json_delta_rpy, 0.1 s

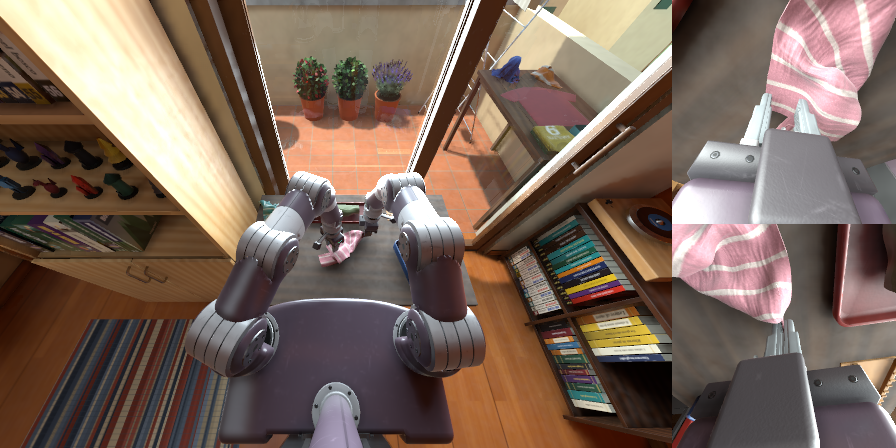R 515 -141 35, -1 0 -100, 100 0 -1, 3. L 455 16 24, 0 0 -100, -77 -64 0, 32. Base. Head 0 57. Camera 14 -1 893, 54 0 -84, 0 -100 0

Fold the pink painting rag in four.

{"right": {"grip": 0.04}, "left": {"position": {"x": -0.1, "y": 0.6, "z": -2.0}}}
